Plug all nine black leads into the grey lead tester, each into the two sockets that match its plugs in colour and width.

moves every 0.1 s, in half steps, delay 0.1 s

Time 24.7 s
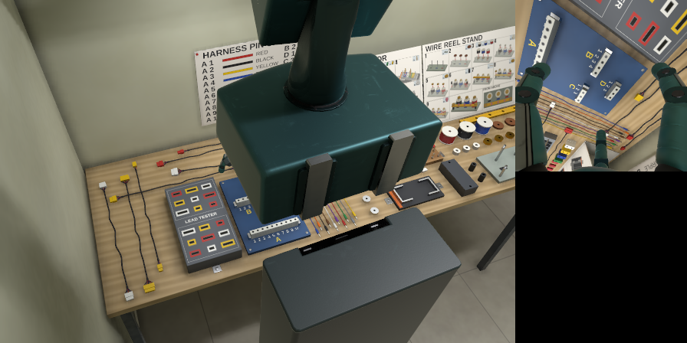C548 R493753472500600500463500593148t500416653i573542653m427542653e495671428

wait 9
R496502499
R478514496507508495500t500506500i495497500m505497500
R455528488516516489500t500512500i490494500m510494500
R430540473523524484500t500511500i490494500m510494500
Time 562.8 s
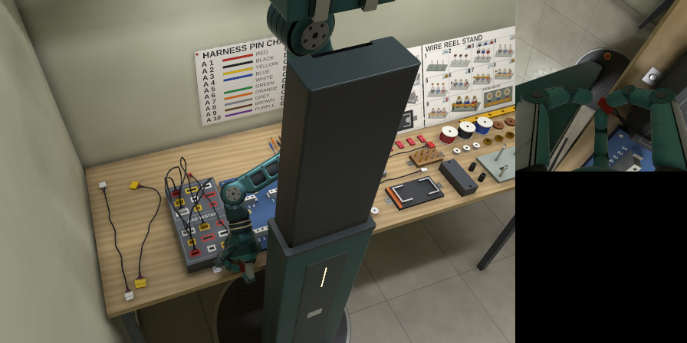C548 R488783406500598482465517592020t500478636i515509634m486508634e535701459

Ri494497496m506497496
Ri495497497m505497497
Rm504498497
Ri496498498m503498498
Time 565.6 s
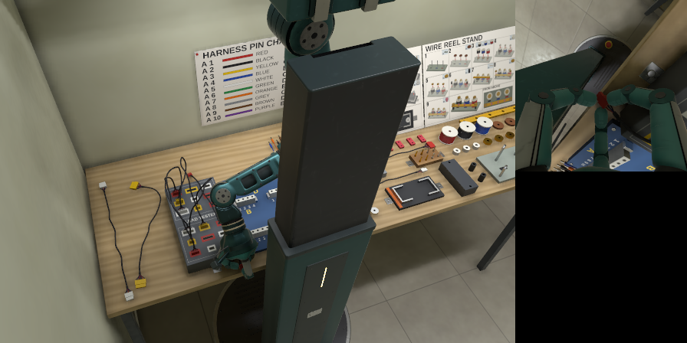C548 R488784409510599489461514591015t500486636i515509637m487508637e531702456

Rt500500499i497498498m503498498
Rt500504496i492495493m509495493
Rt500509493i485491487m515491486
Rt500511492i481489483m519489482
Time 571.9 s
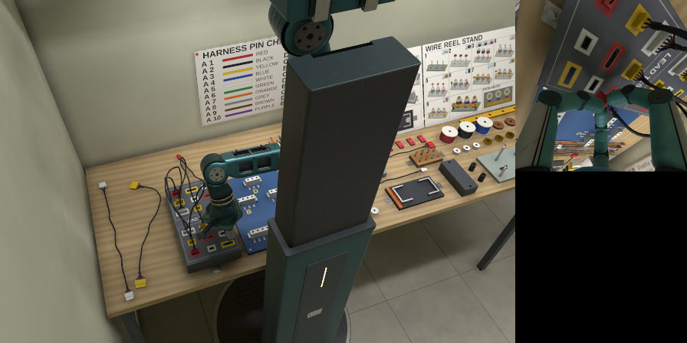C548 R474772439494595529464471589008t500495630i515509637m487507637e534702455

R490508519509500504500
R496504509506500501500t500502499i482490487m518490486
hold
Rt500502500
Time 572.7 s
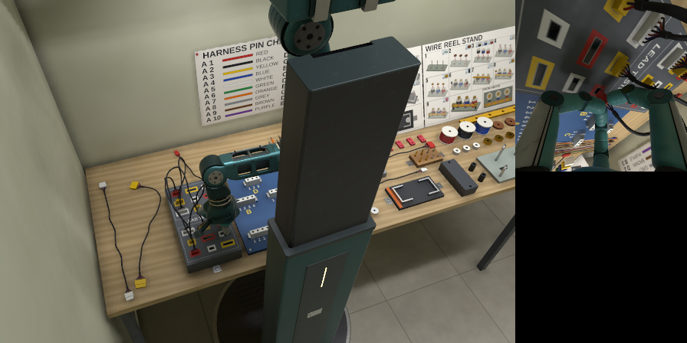C548 R471773444491592537465462586007t500497630i515509638m488507638e533702454

R500508498510498502500i492495497
R500508498i491495496m505497496
R502508498500500500500i491495495m507496495
R503506496494502497500i490494494
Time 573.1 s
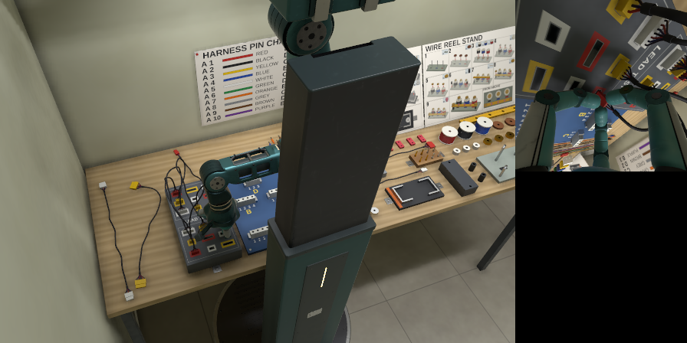C548 R471774444490590542465458583012t500490636i514508639m487508639e532702455

R505504497489504494500i489494493m508495494
R505502497483504491500i488493493m509495494
R505502495481504490500i488493492m510494493
R505502495481504492500i487492491
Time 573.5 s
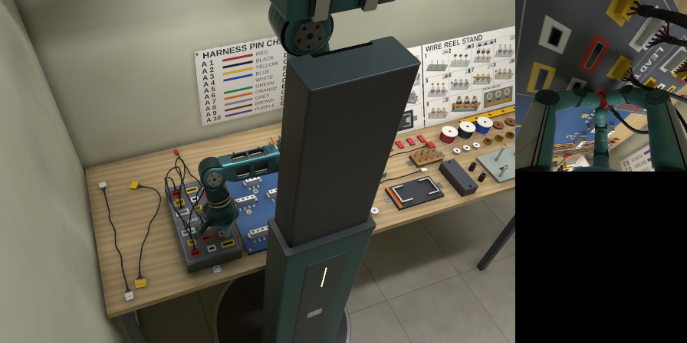C548 R471775443493593535466465587012t500490636i514508639m486508639e532702454

R505502495483504493500m511493492
R505504495489502494500i486492490m512493492
Ri485491489m513493491
Ri484491488m514492490
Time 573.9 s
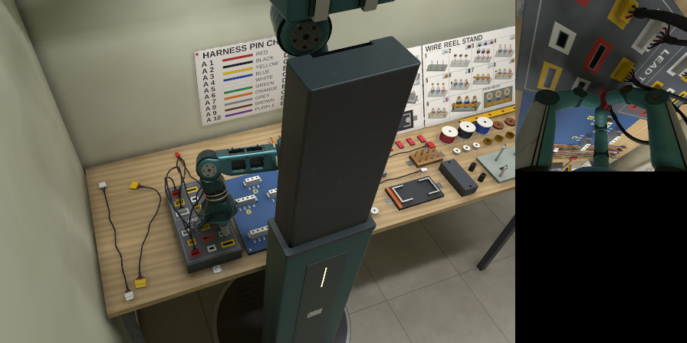C548 R472774442498597524466476591012t500490636i514508639m486508639e531702452

Ri484491487
Ri483490486m515491489
Ri482490486
R504504499498500502500i482489485m516491488
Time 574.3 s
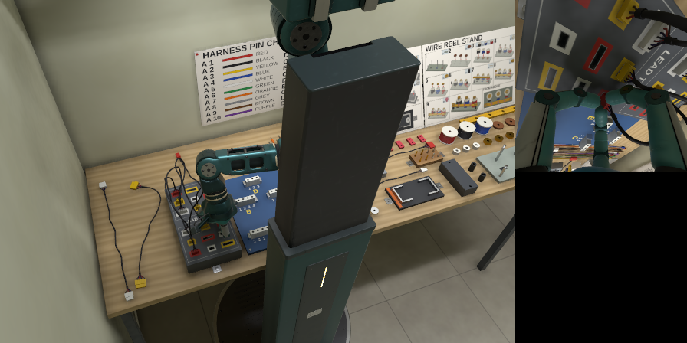C548 R472775442498597524466476591012t500490636i514508639m486508639e531702452

R502504500497500506500i481489484m517490487
R502504500496500509500i481489483m518490487
R502504498496500511500i480488482m518489486
R502504500496500511500m519489486
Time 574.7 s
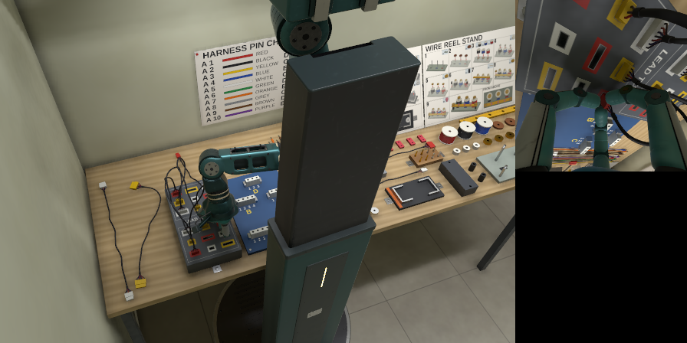C548 R472775442494597523467476592012t500490636i514508639m486508639e534702452

R502506500i479488481m520489485
Ri478487480m520488484
R500508498i478487479m521488483
Ri477487479
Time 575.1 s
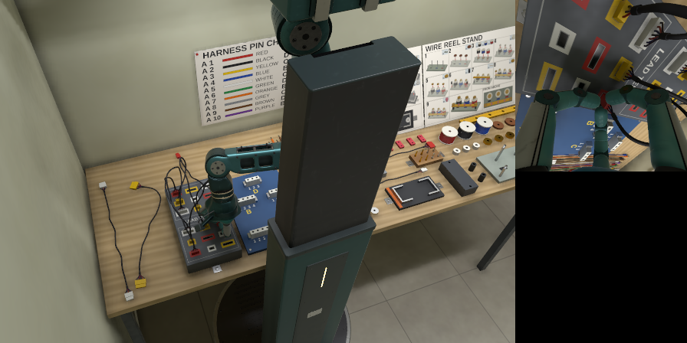C548 R472775442489597522469476592012t500490636i514508639m486508639e537701452

R502508498i477487478m522487483
Ri476486477m523487482
Ri476486476m523487481
Ri475486475m524486480
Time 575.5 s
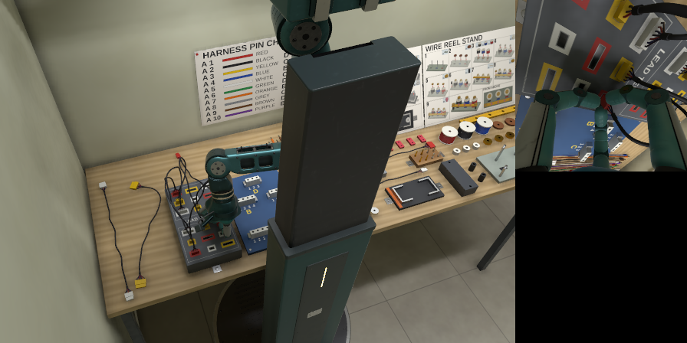C548 R472775442488597522469476592012t500490636i514508639m486508638e537701452

hold
Ri474485474m525486479
Ri474485473m525485478
hold
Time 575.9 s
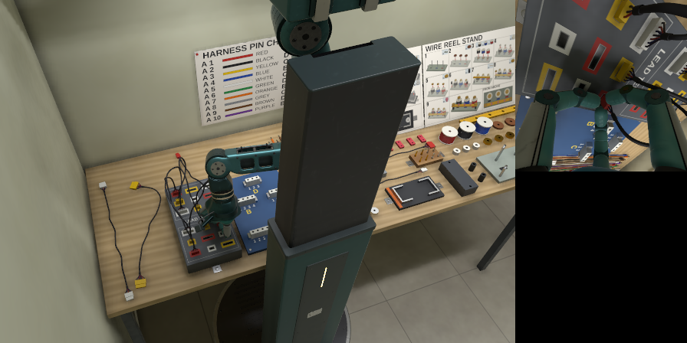C548 R472775442489597522469476592012t500490636i514508639m486508638e537701452

Ri474485472m526485477
hold
hold
hold
Rm526485476
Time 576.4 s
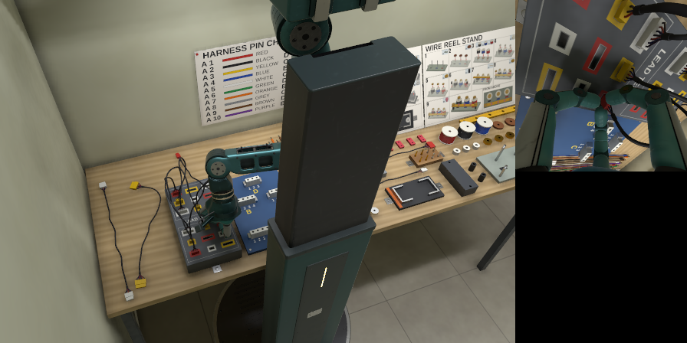C548 R472775442489597522469476592012t500490636i514508639m486508638e537701452

hold
Ri474485472
R500504500
hold
R500506500498500500500m526485475
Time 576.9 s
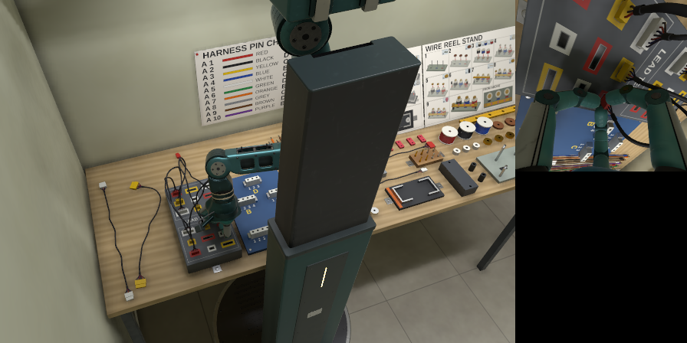C548 R472775442489597522469476592012t500490636i514508639m486508638e537701452

R500508500496500499500
R500510500496500497500
R500512498496500497500m526485475
R500514498494500497500
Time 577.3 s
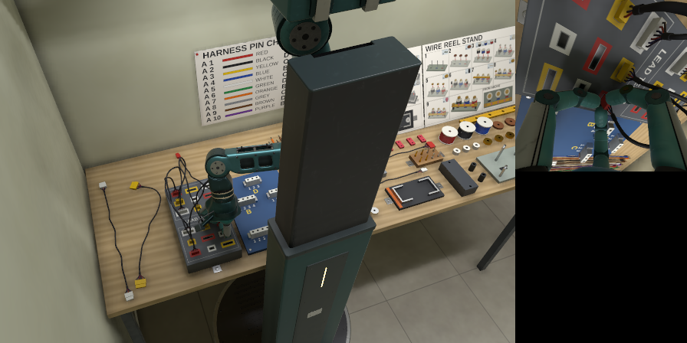C548 R472776442489597520469477592012t500490636i514508638m486508638e536701452

R500516498494500497500
R502516498m526485475
R502516500496500497500
R502514500
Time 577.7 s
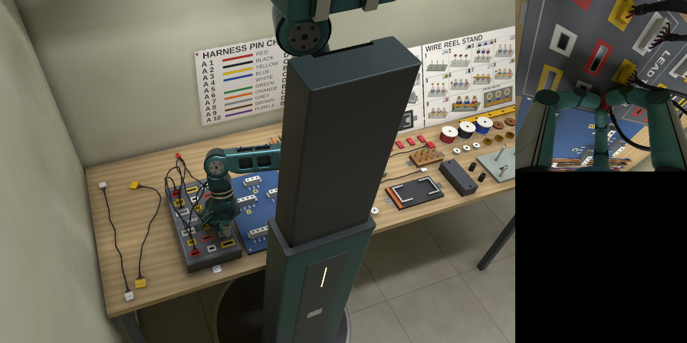C548 R472777442490598518469480593012t500490636i514508638m486508638e536701451

R502514500
hold
hold
R498500500500500500500
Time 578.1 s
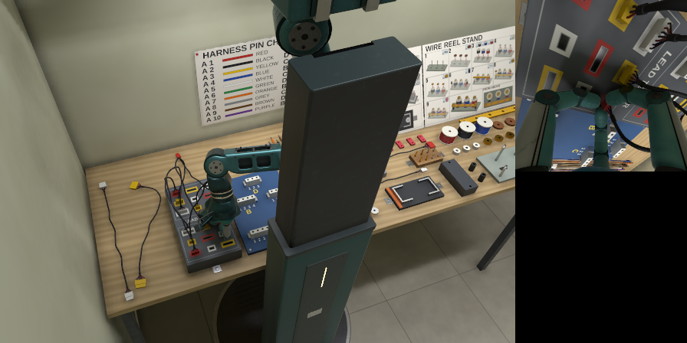C548 R472777442490598517469481593012t500490636i514508637m486508637e536701451

hold
hold
hold
R500500500500500500500
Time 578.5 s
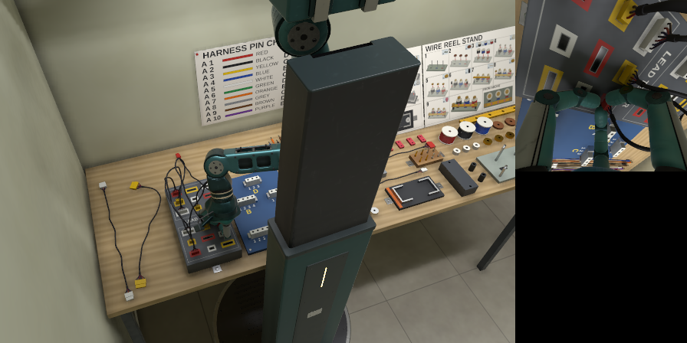C548 R472777442490598517469480593012t500490636i514508638m486508638e536701451

hold
hold
hold
R500506500496500499500t500496500i476486474m524486476
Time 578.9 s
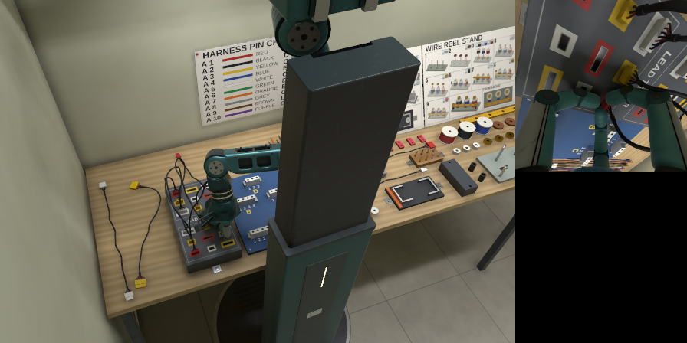C548 R472777442490598518469480593012t500490636i514508638m486508638e536701451

R502512502492500497500t500491500i481489476m519489477
R502512502491500496500t500490500i483490477m517490478
R502510500489500496500i484491479m516491479
R502506500489500494500t500494502i484491482m516491482
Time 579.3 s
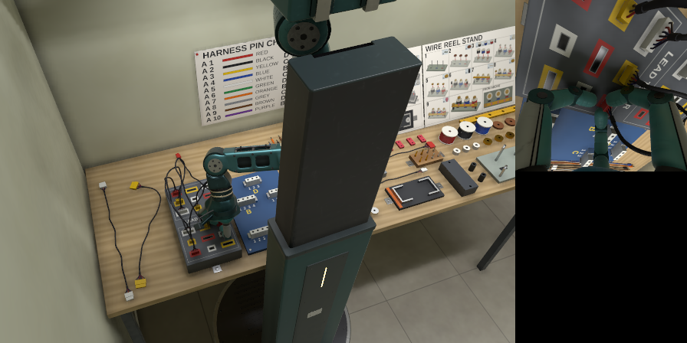C548 R472778442491599513469484594017t500483635i514508635m486508635e535702450

R502502500491500494500t500494504i485491484m515491484
R502502500494500497500t500494504i485491485m515491485
Rt500494504i485492486m514492486
Rt500494504i486492487m514492487
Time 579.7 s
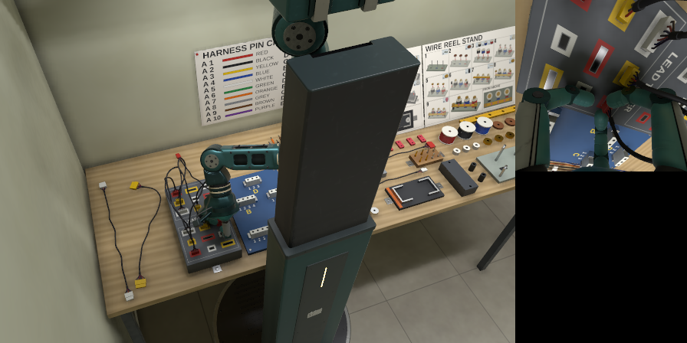C548 R472778442494600507468492594019t500481634i515509633m485508633e533702449

Rt500494505i486492489m513492489
Rt500494505i487492489
Rt500493505i487493490m512493490
Rt500493506i488493491m512493491
Ri489493492m511494492
Rt500492506m510494493
Ri490494493m510494493
Rt500492506i490494494m509495494
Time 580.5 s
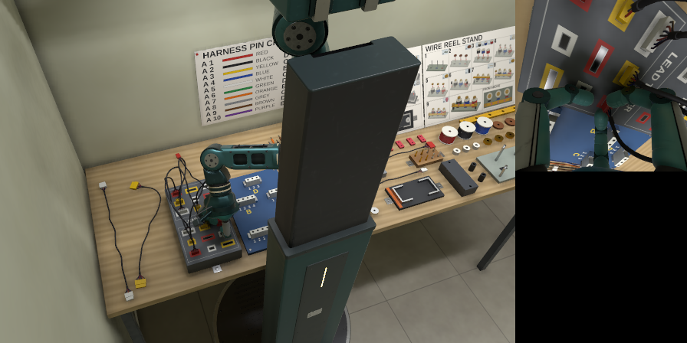C548 R472778442494600506468492594019t500480635i515509633m485508633e533702449

Ri491495494m508495495
Rt500492506i492495495
Rt500491506m507496496
Ri493496496m506496496
Ri494496496m506497497
Ri495497497m505497497
Rm504498498
Ri496498498m503498498
Ri497498498m502499499
Ri498499499
Rt500492506m501499500
Ri499499499m501500500
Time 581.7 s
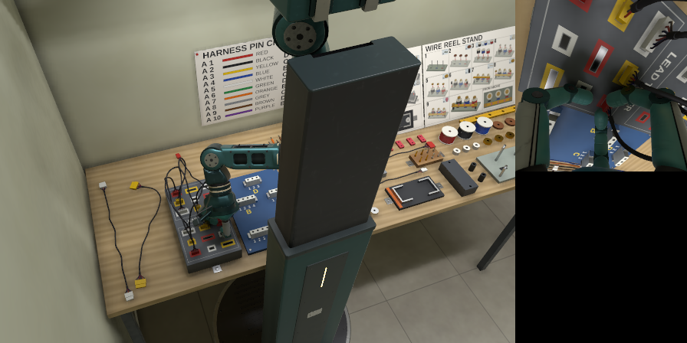C548 R472778442494600506468492595020t500479637i515508634m485508635e533702449

Ri500500499m499500501
Ri501500500m499501501
R502502498504500501500i501501501m498501501
R502482498513500504500i502501501m497502501
R503460496521500508500i502501502
R506462489515500507500t500500499i502501502m498501501
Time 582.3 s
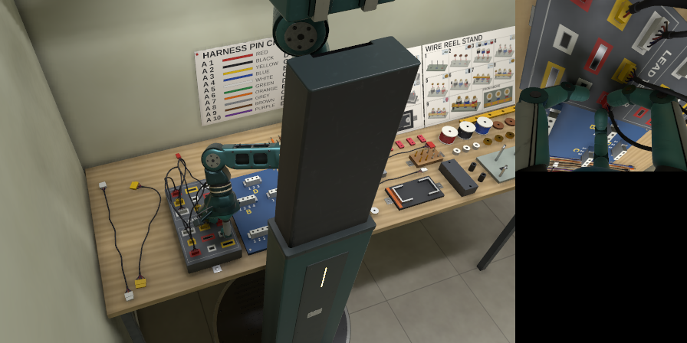C548 R472775442492599512468486594027t500472642i516509635m483510636e535702449

R514476478t500506496i502501501
R523484462502502500500t500507495
R532482447
R540476438
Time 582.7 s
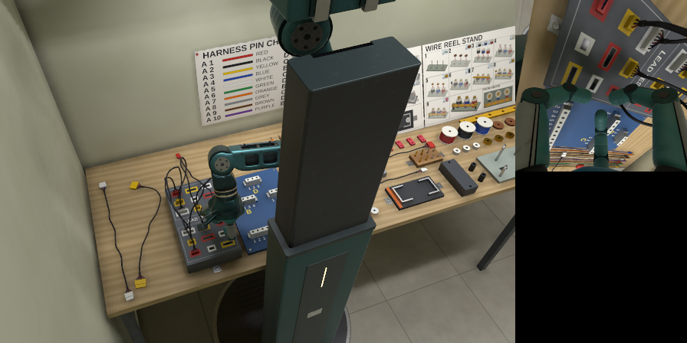C548 R475769435490598518470480593026t500478637i518510636m482510636e539700454

R541474440
R527482462
hold
hold
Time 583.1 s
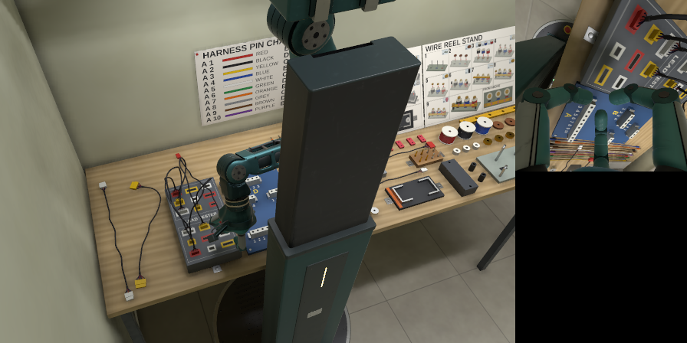C548 R482765425490598518470480593026t500479637i518510636m482510636e541699463

hold
hold
hold
R516494513502486500500
R533488528506470501500
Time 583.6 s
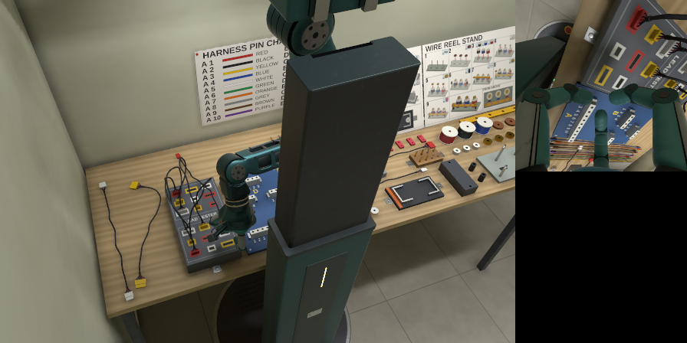C548 R482765426490598517469481593026t500479637i518510636m482510636e541699463

R549484546510456502500
R556482559514448501500
R551482574520446502500
R539484584526448501500
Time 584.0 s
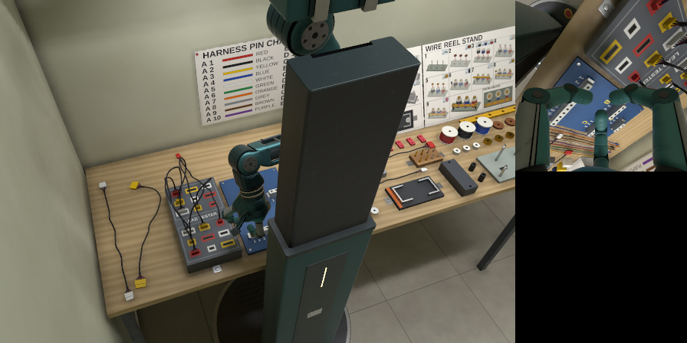C548 R492761435483597520443474578026t500479637i518510636m482510636e550695467

R523488594535454500500
R510490601540458501500
R499492604545460498500
R491494602550464493500
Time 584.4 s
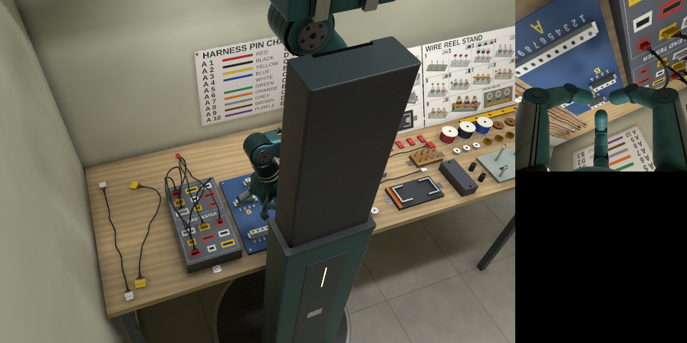C548 R497758455473590533421459545026t500479637i518510636m482510636e560690466

R484494599551466489500
R476494595550468485500
R471494590548470480500
R466496585545470474500
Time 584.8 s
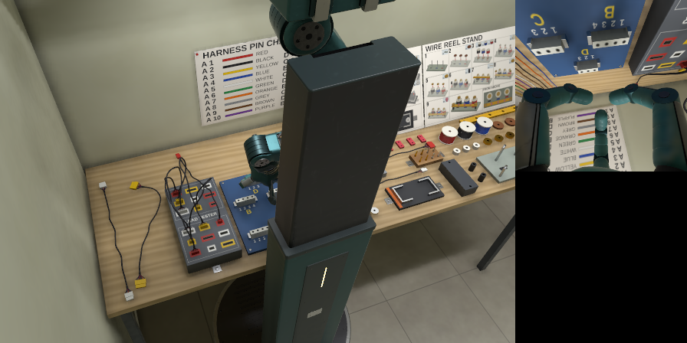C548 R495757477468577555410457507026t500479637i518510636m482510636e561691459

R457500580542470469500
R450504574539470466500
R443508569531468463500
R435514565526466460500
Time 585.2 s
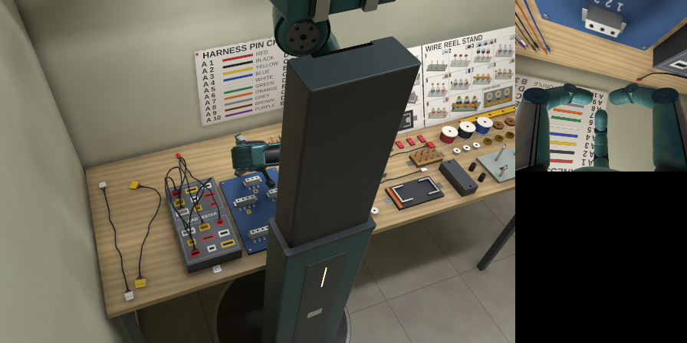C548 R487756495469565569405481475026t500479637i518510636m482510636e551696450

R434516561520462457500
R433516555514460456500
R432516549510460457500
R431518542508458459500
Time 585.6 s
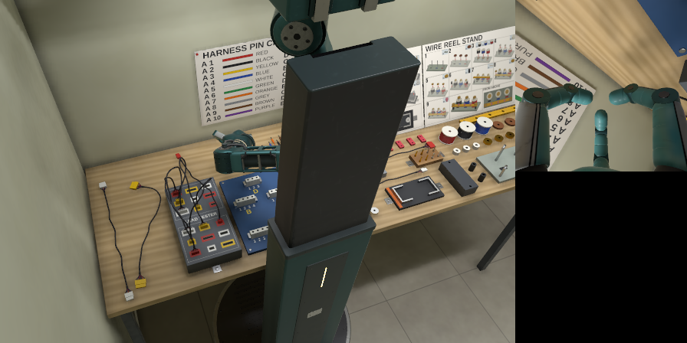C548 R474760508471565570415516449026t500479637i518510636m482510636e536701446

R431516532507456461500
R431516524505456462500
R432516516503454462500
R433516508503454464500
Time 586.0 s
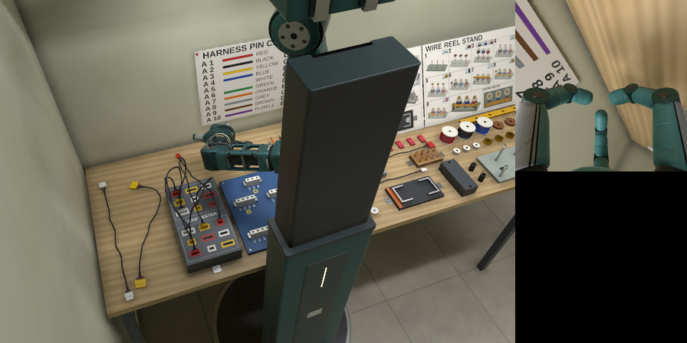C548 R460764515471572563444541428026t500479637i518510636m482510636e525703448

R436518503505454464500
R439520499505452464500
R442524495502452466500
R445526492500452465500
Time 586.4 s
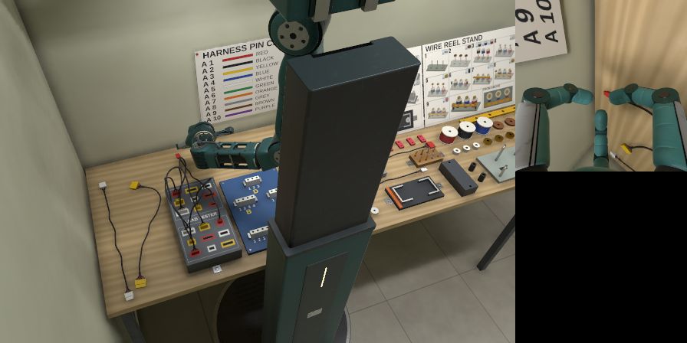C548 R446768516472578555486553417026t500479637i518510636m482510636e517703450

R449528491502452466500
R453530489502454468500
R465524492500466476500
R479514494501478486500
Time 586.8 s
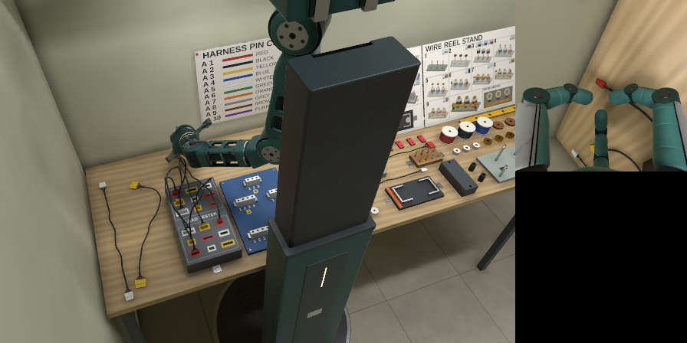C548 R435774514475585546529552420026t500479637i518510636m482510636e509703453

R491506496
R498502498500496500500
R500500500
hold
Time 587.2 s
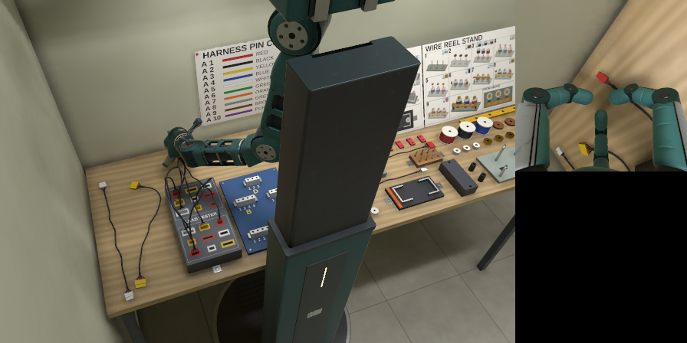C548 R432776513476586544541550424026t500479637i518510636m482510636e507703454

hold
hold
R496522522500502500500
R492544543500504500500
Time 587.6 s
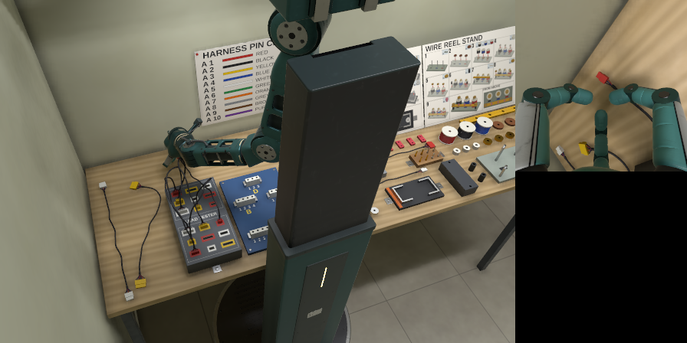C548 R432777514476586544541550424026t500479637i518510636m482510636e507703454

R490546543498504500500
R492538531
R495524515
R499512504
